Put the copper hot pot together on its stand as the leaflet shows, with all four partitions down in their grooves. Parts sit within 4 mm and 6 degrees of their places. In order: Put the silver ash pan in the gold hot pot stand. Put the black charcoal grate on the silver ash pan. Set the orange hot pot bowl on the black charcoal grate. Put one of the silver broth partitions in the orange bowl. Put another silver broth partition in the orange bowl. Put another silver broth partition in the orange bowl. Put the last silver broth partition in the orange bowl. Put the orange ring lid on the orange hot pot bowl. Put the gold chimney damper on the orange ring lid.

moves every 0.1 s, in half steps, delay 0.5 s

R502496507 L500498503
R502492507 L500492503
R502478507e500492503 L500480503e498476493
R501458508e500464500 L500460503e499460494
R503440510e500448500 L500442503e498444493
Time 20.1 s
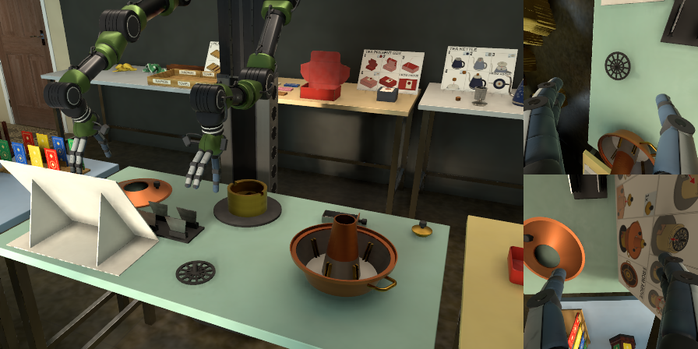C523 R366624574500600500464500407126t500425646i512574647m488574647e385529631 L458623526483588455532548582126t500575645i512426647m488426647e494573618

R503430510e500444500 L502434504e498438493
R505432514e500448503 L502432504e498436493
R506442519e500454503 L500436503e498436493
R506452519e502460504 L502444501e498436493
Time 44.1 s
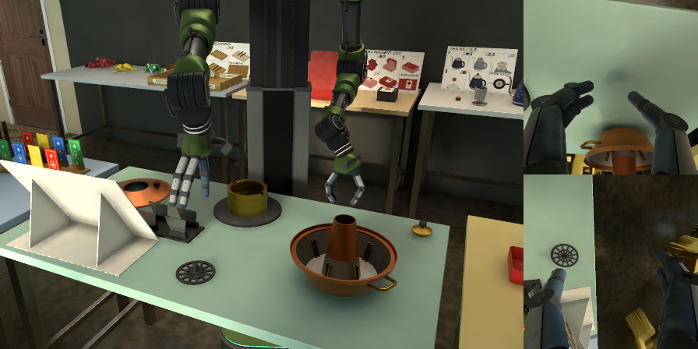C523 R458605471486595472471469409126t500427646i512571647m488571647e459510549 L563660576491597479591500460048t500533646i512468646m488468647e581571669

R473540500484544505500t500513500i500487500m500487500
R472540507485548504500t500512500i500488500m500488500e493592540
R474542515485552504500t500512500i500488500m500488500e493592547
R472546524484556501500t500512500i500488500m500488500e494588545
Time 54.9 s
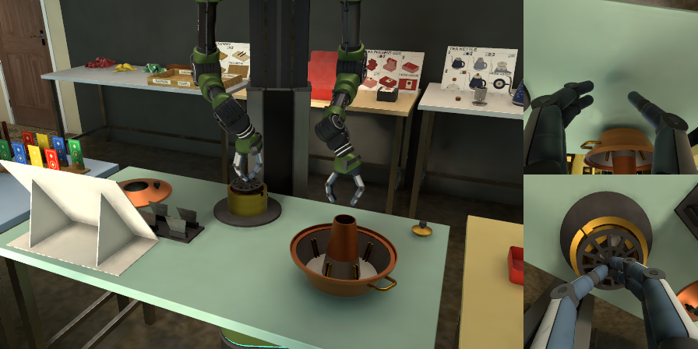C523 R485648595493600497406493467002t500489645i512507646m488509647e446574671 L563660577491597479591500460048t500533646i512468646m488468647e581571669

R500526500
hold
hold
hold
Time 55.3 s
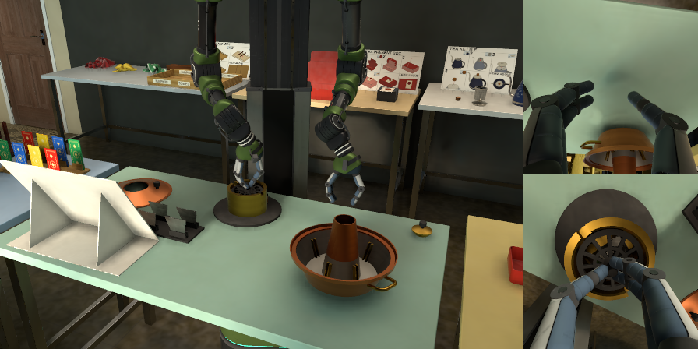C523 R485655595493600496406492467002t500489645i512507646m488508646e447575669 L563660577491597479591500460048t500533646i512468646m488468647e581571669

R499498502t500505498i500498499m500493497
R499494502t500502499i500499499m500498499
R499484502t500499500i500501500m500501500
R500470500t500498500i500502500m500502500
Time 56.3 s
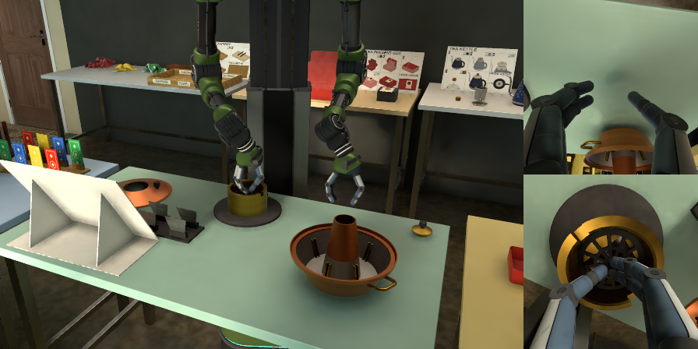C523 R485656595493600496406492467006t500487645i512508646m488510647e447575670 L563660576491597479591500460048t500533646i512468646m488468647e581571669

R578460371505530484500
R580462368505530484500
R580462368503532482500
R579462369500532483500
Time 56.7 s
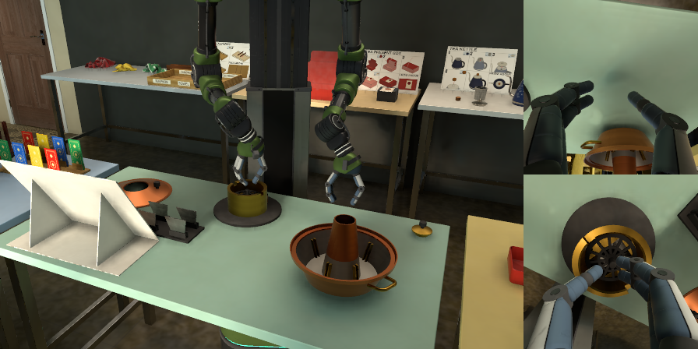C523 R488648591494600497405494469025t500477645i512519646m488520647e447575668 L563660577491597479591500460048t500533646i512468646m488468647e581571669

R579462369499532482500
R579462369499530482500
R579462369499530482500
R579462369497530483500
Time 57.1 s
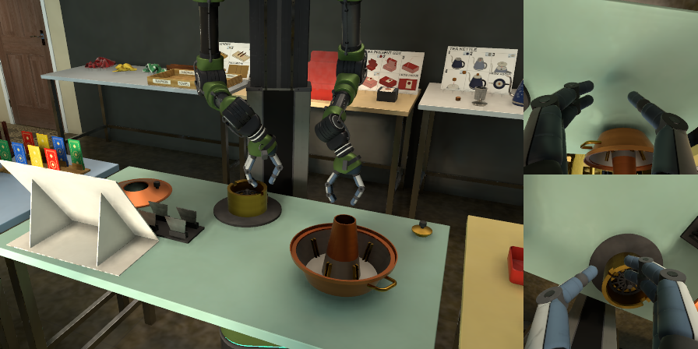C523 R500641572502600500401502485038t500472645i512527646m488527647e453579650 L563660576491597479591500460048t500533646i512468646m488468647e581571669

R577464373497532483500
R575464374495532484500
R575466379495530484500
R572470382495528484500
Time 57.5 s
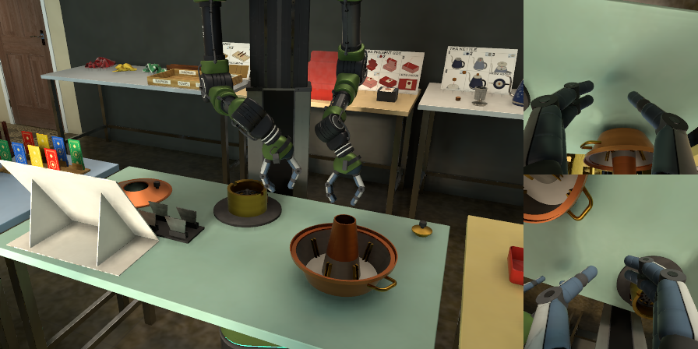C523 R513635550511599500401511503038t500472645i512527646m488527647e460579632 L563660576491597479591500460048t500533646i512468646m488468647e581571669

R569474387493528485500
R563484395493526485500
R547502423493520490500
R529522454495512494500
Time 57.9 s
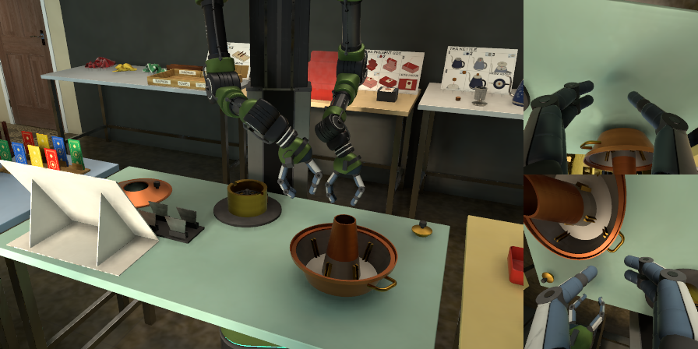C523 R528629526521598496405522522038t500472645i512527646m488527647e469574610 L563660576491597479591500460048t500533646i512468646m488468647e581571669

R511524481
R501516496
hold
hold
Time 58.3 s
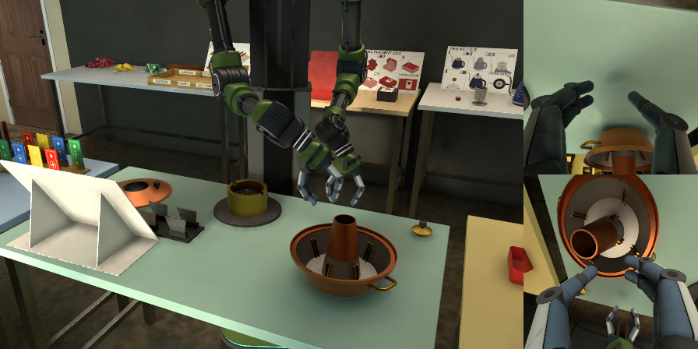C523 R540625507528595490412530536038t500472645i512527646m488527647e475567597 L563660576491597479591500460048t500533646i512468646m488468647e581571669

hold
hold
hold
hold
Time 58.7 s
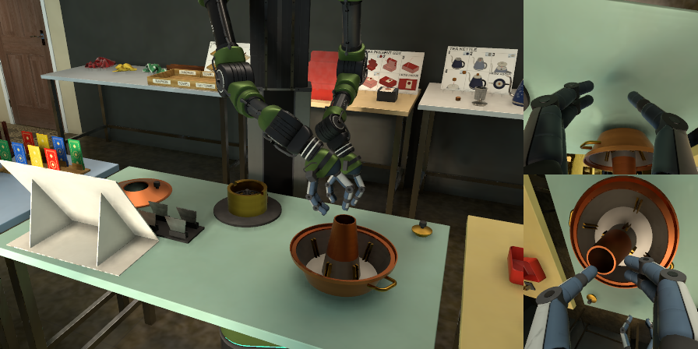C523 R543628502529595488413532538038t500472645i512527646m488527647e477565594 L564660576491597479591500460048t500533646i512468646m488468647e581571669

hold
R498496503
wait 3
R499514502t500503501i500497501m500496500
R499530502500502497500t500504501i500496501m500495500
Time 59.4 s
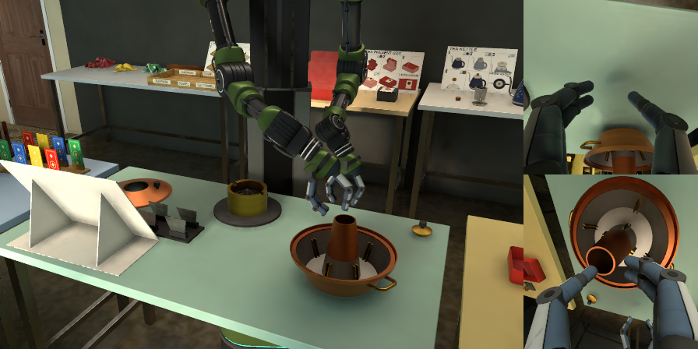C523 R542628502529595487413532538038t500472645i512527646m488527647e477565594 L564660576491597479591500460048t500533646i512468646m488468647e581571669

R499546502t500504500i500496500m500495500
R498552503t500506500i500494500m500495500
R498550503t500506500i500494500m500495500
R498542503t500505500m500495500
Rt500506500i500494500m500495500
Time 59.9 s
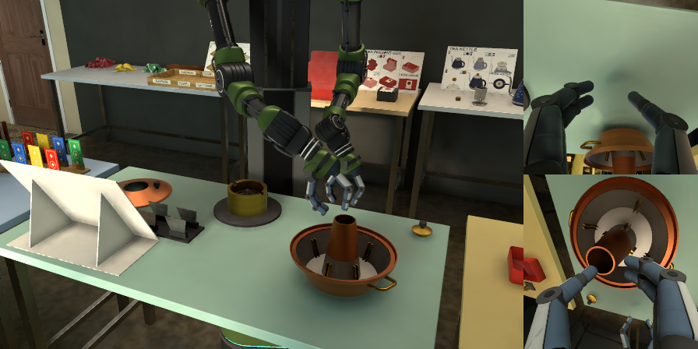C523 R542629502529595487413532538036t500473646i512526647m488525647e477565594 L563660576491597479591500460048t500533646i512468646m488468647e581571669

R499510502t500506500i500494500m500495500
Rt500505500i500494500m500495500
Rt500506500i500494500m500495500
Rt500506500i500494500m500495500
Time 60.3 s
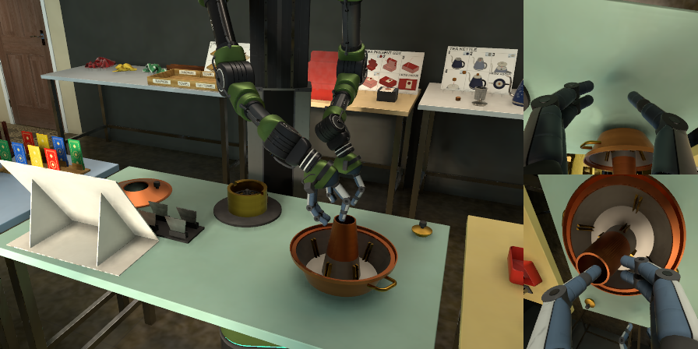C523 R542636502530594487414533539025t500479646i512521647m488520647e477564593 L563660576491597479591500460048t500533646i512468646m488468647e581571669

Rt500506500i500494500m500495500
Rt500506500i500494500m500494500
Rt500500499i500494500m500494500
Rt500505498i500495498m500496499
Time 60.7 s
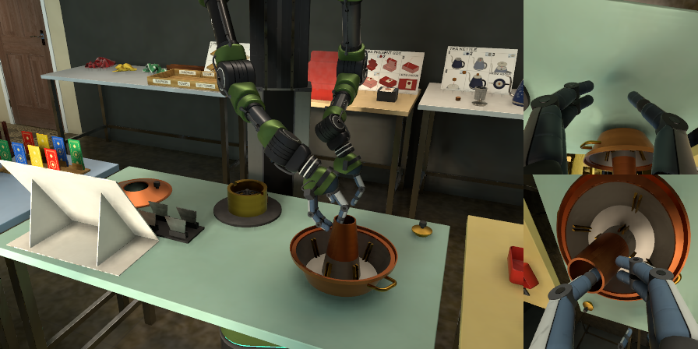C523 R542640502530594487414533539012t500485646i512514647m488515647e478563591 L564660576491597479591500460048t500533646i512468646m488468647e581571669

Rt500515492i500488494m500490495
Rt500524486i500483490m500484491
R500498503t500526484i500481489m500482490
Rt500523487i500482491m500484491
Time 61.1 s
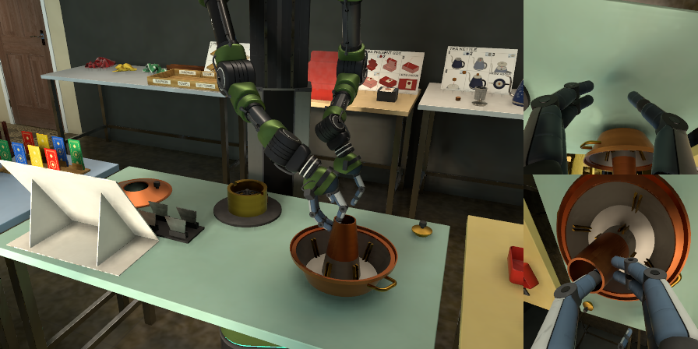C523 R542640502530594487414533539002t500491646i512509648m488509647e478563591 L564660576491597479591500460048t500533646i512468646m488468647e581571669

Rt500518491i500486494m500487494
Ri500486493
hold
hold
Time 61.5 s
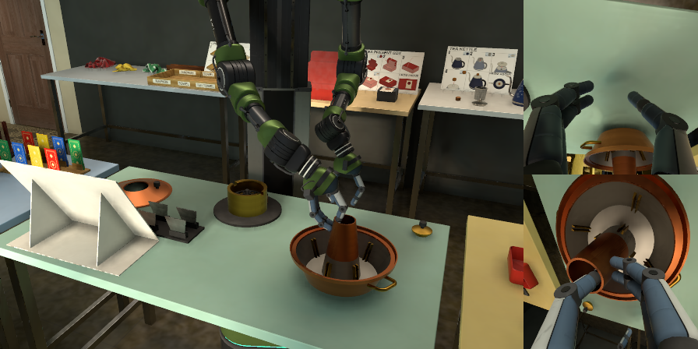C523 R542640502530594487414533539000t500491646i512507647m488508647e478563591 L563660576491597479591500460048t500533646i512468646m488468647e581571669

R498494503
R499474502
R499450502t500519490i500485493m500486493
R499418502t500521488i500483491m500484492
R497392500t500523486i500481490m500483491
R495374504t500524485i500480489m500483491
R495390506t500515491i500486493m500487493
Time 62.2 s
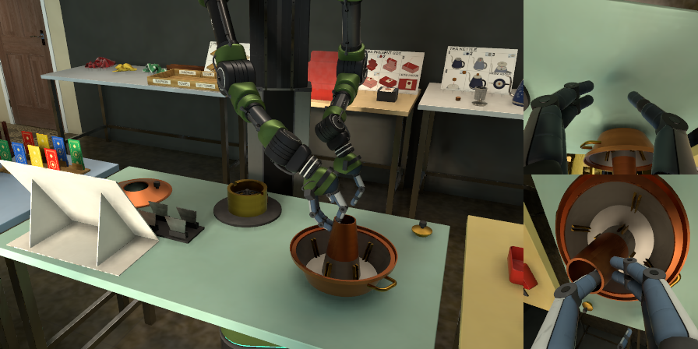C523 R542640502530595487414532539000t500492645i512508647m488508647e478563591 L563660576491597479591500460048t500533646i512468646m488468647e581571669

R498404503i500486493m500487493
R499424502i500486493
R499448502
Rt500515491
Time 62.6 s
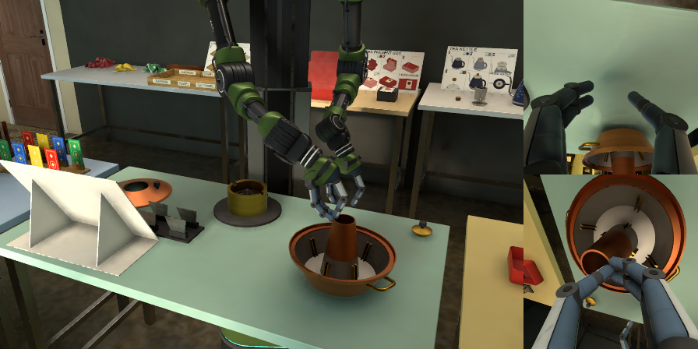C523 R543627502530594486414533539000t500500641i512503644m488503644e476566595 L564660576491597479591500460048t500533646i512468646m488468647e581571669

hold
Rt500510495i500490495m500491496
Rt500504498i500495498m500496498
Rt500498501i500500501m500501500
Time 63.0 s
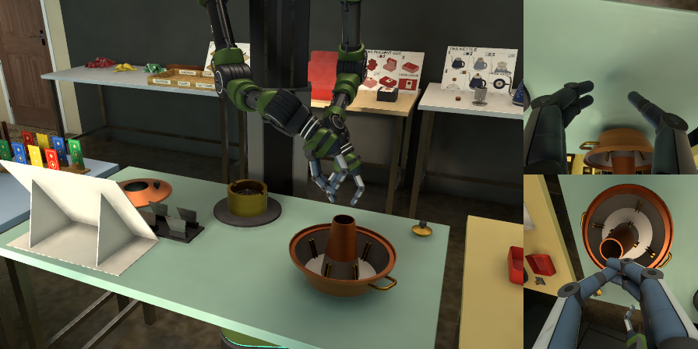C523 R542613503530594486414533539000t500500641i512503644m488503644e476567596 L563660576491597479591500460048t500533646i512468646m488468647e581571669

Rt500495502i500503501m500504501 B498499500
Rt500495502m500503501 B493495500
B486490500
B477484500
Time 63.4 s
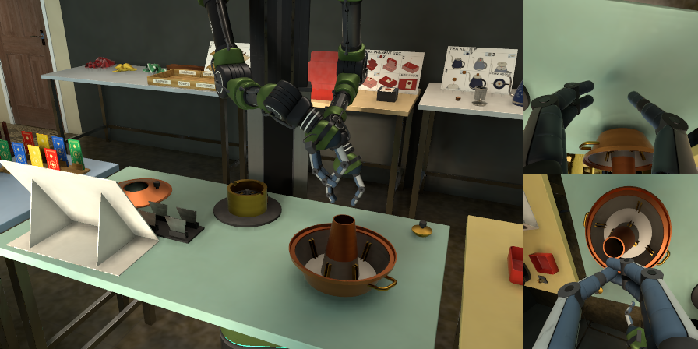C523 R542610503530594487414533539000t500500641i512503644m488503644e476567596 L563660576491597479591500460048t500533646i512468646m488468647e581571669

Rt500503499i500497499m500497499 B469478500
Rt500512494i500490496m500490496 B462472500
Rt500520488i500483492m500484492 B456468500
Rt500517490i500486493m500487493 B451465500
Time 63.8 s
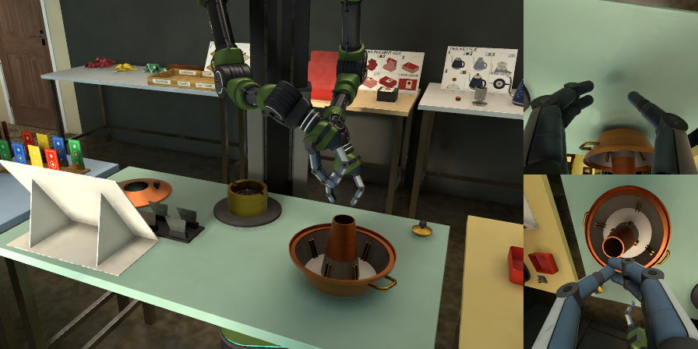C523 R542610503530594487414533539000t500497643i512505646m488506645e475567597 L563660577491597480591500460048t500533646i512468646m488468647e580571670

Rt500509495i500492496m500493497 B447462500
Rt500501500i500498499m500498500 B444460500
Rt500495502i500503501m500504502 B442458500
Rt500495502i500503501 B440458500
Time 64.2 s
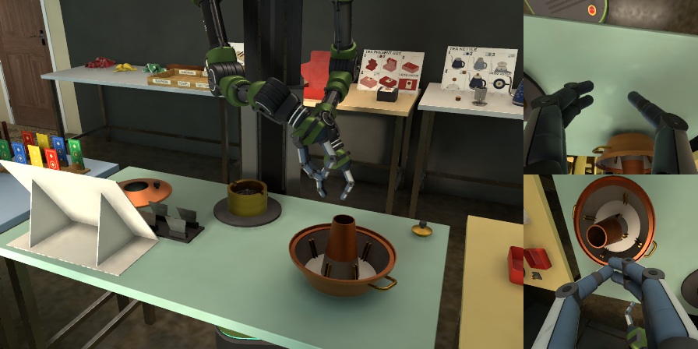C523 R534610516530594487414533539000t500497643i512505645m488505645e467567610 L556660589491597479591500459048t500533646i512468646m488468647e573571683

B440457500
B441458500
Rt500503499i500498499m500498499 B444459500
Rt500513493i500490495m500490495 B447462500
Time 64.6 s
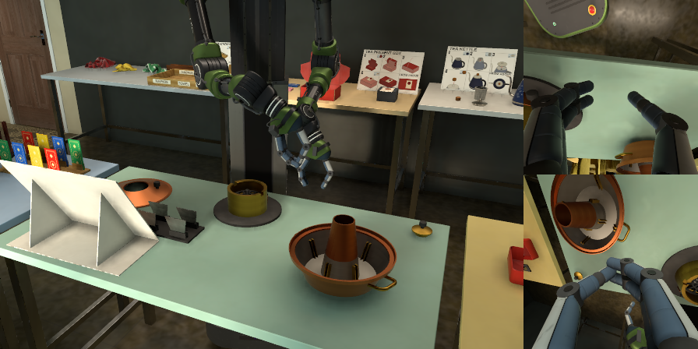C523 R520610538530594487414533539000t500499642i512503645m488504645e454567632 L542660612491597479591500460048t500533646i512468646m488468647e559571705

Rt500520488i500483492m500483492 B452466500
Rt500516490i500486493m500486493 B457470500
Rt500508496i500492497m500493497 B463474500
Rt500501499i500498499m500499499 B470478500
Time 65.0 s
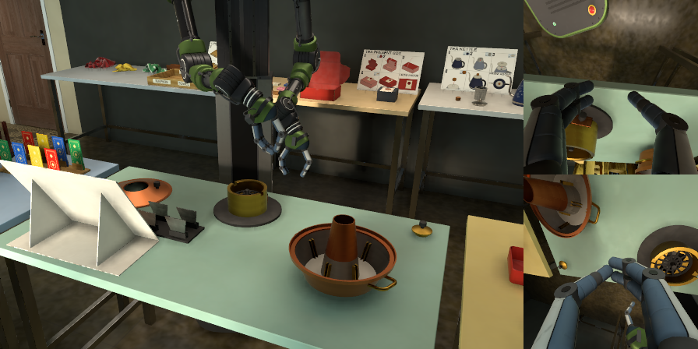C523 R502610567530594487414533539000t500494644i512506646m488507646e434567663 L524660641491597479591500460048t500533646i512468646m488468647e539571736

Rt500495502i500503501m500504501 B478484500
Rt500495502i500503501m500504501 B485489500
hold
hold
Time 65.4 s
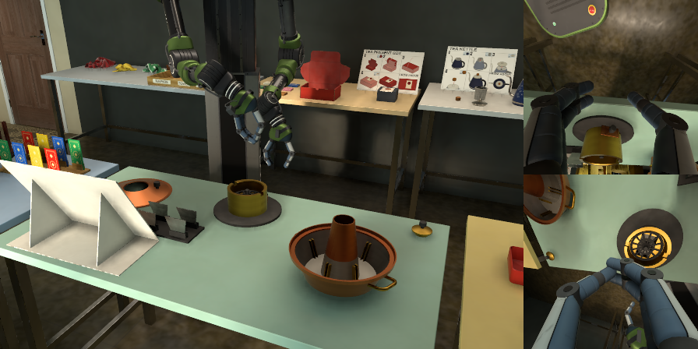C523 R491609585531594487414533539000t500499641i512503644m488503644e425567678 L512659659491597479591500460048t500533646i512468646m488468647e530571751

Rt500502500i500499500m500498500
Rt500499502i500499501m500499501
R499498502m500498501
Rt500498501i500499500m500500501
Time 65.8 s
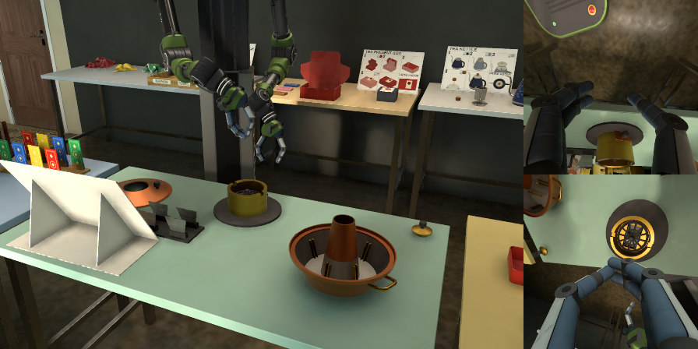C523 R484609596531594486414534539000t500496642i512505645m488506645e418567689 L506659669491597479591499460048t500533646i512468646m488468647e523571762

Rt500509495i500491496m500492497
Rt500519489i500484492m500485492
Rt500522487i500482490m500482490
Rt500514492i500488494m500489494
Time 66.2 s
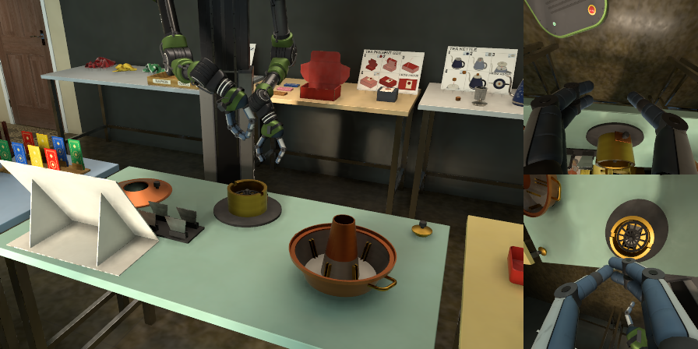C523 R485610595530594487414533539000t500494644i512506646m488506646e418567689 L506660669491597480591500460048t500533646i512468646m488468647e523571762

Rt500506497i500493497m500494498
Rt500499500i500499499m500499500
Rt500496502i500502501m500503501
hold
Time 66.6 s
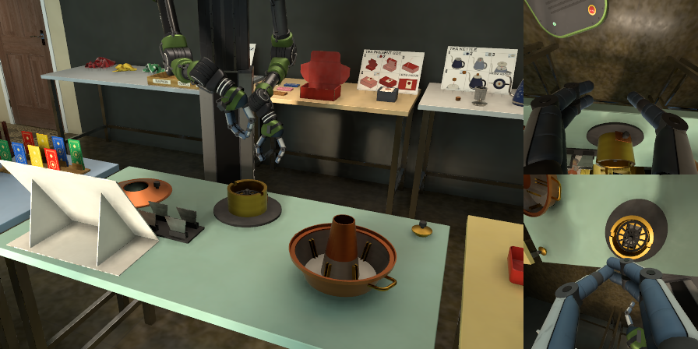C523 R484610596530594487414533539000t500497643i512502645m488503645e418567689 L506660669491597479591500460048t500533646i512468646m488468647e523571762

R488494503500492500500t500498501
R478492503500482500500
R464496505500470500500
R457502508500462500500
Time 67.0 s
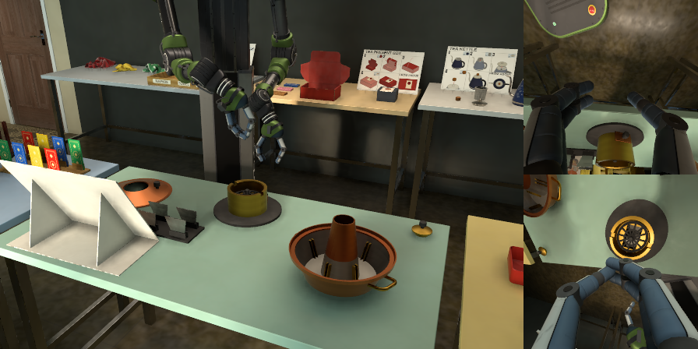C523 R484610595530594487414533539000t500497642i512502645m488503645e418567689 L506660669491597479591500460048t500533646i512468646m488468647e523571762

R462512507500468500500
R476520505
R490518503m500499500
R498512503
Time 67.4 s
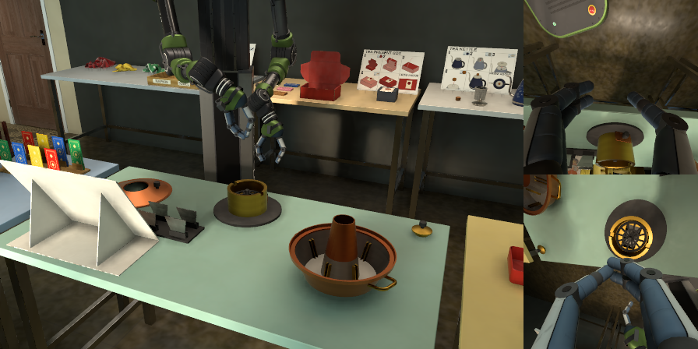C523 R483609596531594488412533534000t500495644i512504646m488505646e417566688 L506660669491597479591500460048t500533646i512468646m488468647e523571762

hold
Ri500499500
Rt500500501
Rt500501501
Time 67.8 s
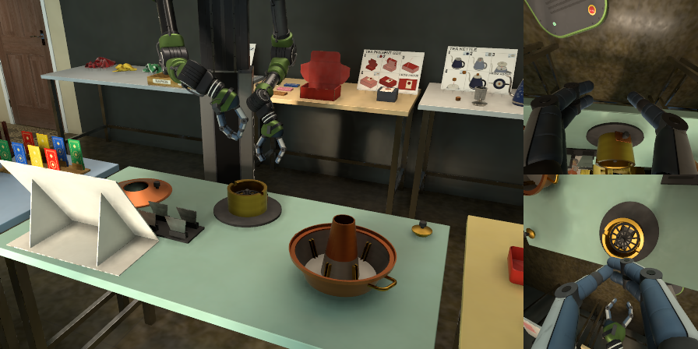C523 R477612596532594493408533520000t500495644i512504646m488505646e415565685 L506660669491597479591500460048t500533646i512468646m488468647e523571762

Rt500501500i500499499 B501501500
Rt500501500 B506505500
Ri500498499m500499500 B514511500
Rt500501500 B522518499
B529524499
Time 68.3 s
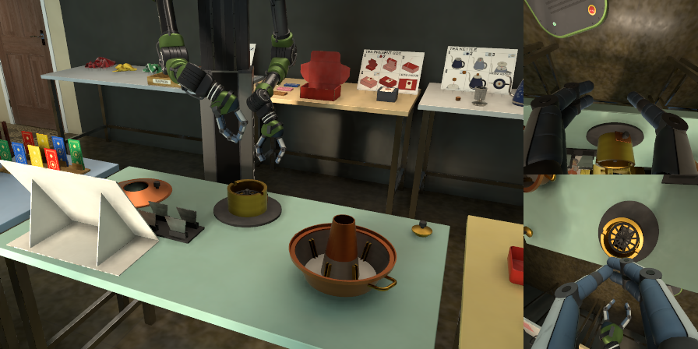C523 R477613596532594494408533519000t500495644i512504646m488505646e415565685 L506660669491597479591500460048t500533646i512468646m488468647e523571762

B536530499
B542535499
Rm500498499 B547539498
B551542498
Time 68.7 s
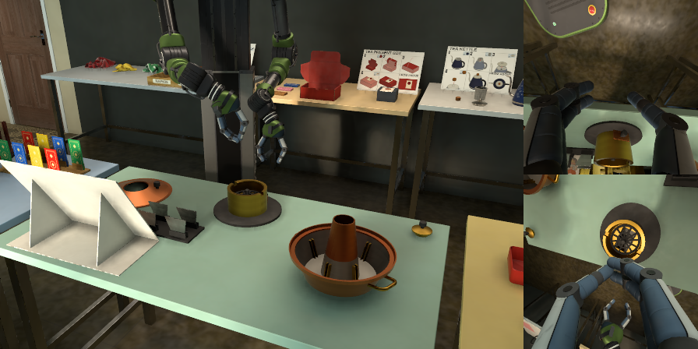C523 R480612592533594493408533519000t500495644i512504646m488505646e419565680 L509659665491597479591499459048t500533646i512468646m488468647e527571757

B554544499
B556546499
B556547498
B556546498
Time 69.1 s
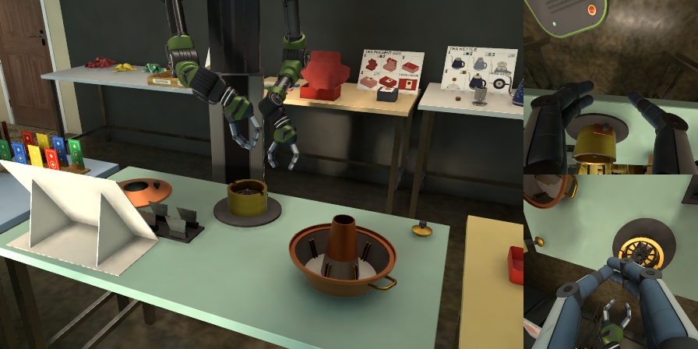C523 R491613577532594493408533520000t500495644i512504646m488505646e427565668 L520660649491597479591500459048t500533646i512468646m488468647e535571745

B554545499
B551542499
B547539498
B542534498
